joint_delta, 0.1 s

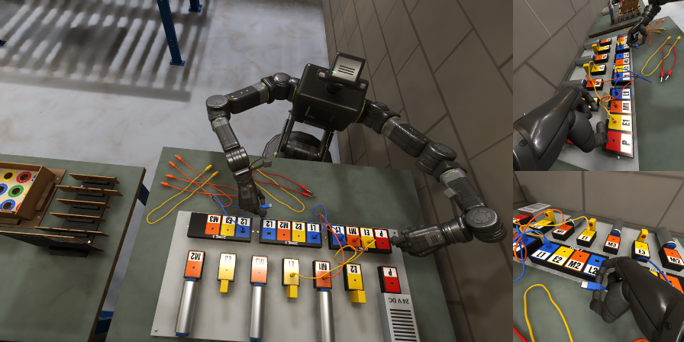R joints 114 41 -78 80 98 -58 34, 679 -116 872, -13 49 -86, 97 25 0, 2, tips 18 34 107, 24 57 109, 7 44 66, -10 40 59, -21 40 54. L joints 135 37 -92 34 127 -95 -34, 659 322 985, -19 -19 -96, -71 71 0, 12, tips 17 -27 107, 18 -66 108, 7 -44 74, -10 -40 66, -21 -39 59. Torso joints 85. Base. Camera 1004 -104 1742, -47 -9 -88, -32 94 8

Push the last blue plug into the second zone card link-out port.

R501499501499500499500498t500511494i497489493m500500498r500501499l500501499 L500500500500500500500501t500500500i500500500m500500500r500499499l500500500 B500500500
